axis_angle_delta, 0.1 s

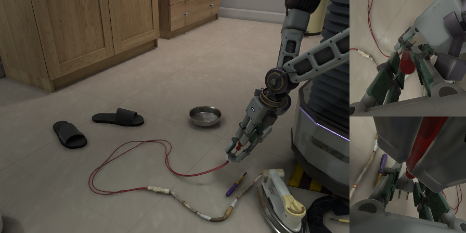R 481 -207 105, 80 3 -59, 30 -88 37, 33. L 468 -172 189, 18 -32 -93, -97 8 -22, 25. Camera 1084 489 756, -41 -77 -49, -88 48 -2

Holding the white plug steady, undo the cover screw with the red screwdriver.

right position: 0.0 0.0 0.0; gripper: 0.1
left position: 0.1 -0.1 0.1; rotation: 0.18 -0.32 -0.93 21.6; gripper: 0.0
